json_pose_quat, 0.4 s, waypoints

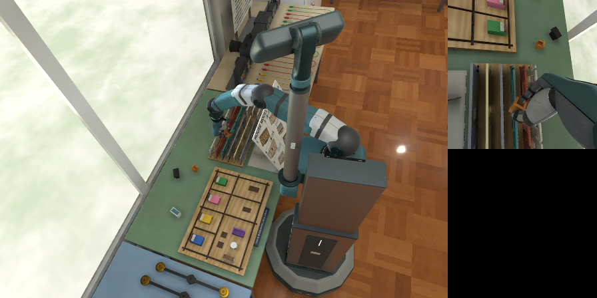R 310 543 900, 38 -47 -80, -50 62 -60, 8, tips 16 30 124, 15 62 125, 7 45 63. Base. Camera -633 163 2203, 53 23 -82, 24 -96 -12
{"arm": {"position": [0.310, 0.543, 0.900], "rotation": [0.105, -0.313, 0.895, -0.299], "gripper": 0.008, "thumb": [0.016, 0.030, 0.124], "index": [0.015, 0.062, 0.125], "middle": [0.007, 0.045, 0.063]}, "base": [0.000, 0.000, 0.000]}

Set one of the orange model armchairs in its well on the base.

{"arm": {"position": [0.308, 0.544, 0.901], "rotation": [0.105, -0.316, 0.894, -0.298], "gripper": 0.000, "thumb": [0.016, 0.046, 0.119], "index": [0.018, 0.045, 0.119]}, "base": [-0.098, -0.010, 0.217]}
